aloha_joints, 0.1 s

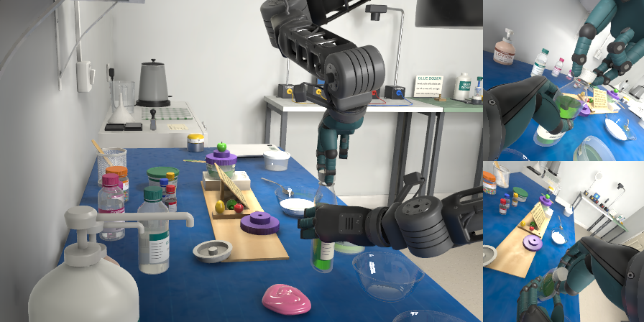R joints 64 -4 -104 89 78 -113 -157, 291 41 184, 0 0 -100, -21 -98 0, 23, tips 14 23 124, 23 61 125, 7 61 125, -10 43 55. L joints -27 27 -25 101 114 -22 -44, 291 43 89, -4 -89 -46, -99 9 -10, 33, tips 16 -23 124, 21 -71 125, 4 -71 125, -12 -69 121. Torso joints 493. Base. Camera 584 889 433, -15 -96 -25, -99 14 3
[-0.474, 0.469, -0.443, 1.766, 1.986, -0.388, -0.761, 0.34, 0.016, -0.023, 0.124, 0.021, -0.071, 0.125, 0.004, -0.071, 0.125, -0.012, -0.069, 0.121, 1.125, -0.073, -1.820, 1.559, 1.360, -1.977, -2.742, 0.24, 0.014, 0.023, 0.124, 0.023, 0.061, 0.125, 0.007, 0.061, 0.125, -0.010, 0.043, 0.055, 0.493, 0.000, 0.000, 0.000]

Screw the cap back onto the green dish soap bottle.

[-0.476, 0.467, -0.440, 1.768, 1.988, -0.390, -0.766, 0.19, 0.017, -0.058, 0.112, 0.021, -0.053, 0.120, 0.005, -0.057, 0.120, -0.012, -0.066, 0.120, 1.125, -0.072, -1.821, 1.560, 1.359, -1.975, -2.743, 0.08, 0.015, 0.040, 0.120, 0.022, 0.055, 0.123, 0.006, 0.053, 0.122, -0.010, 0.043, 0.055, 0.493, 0.000, 0.000, 0.000]
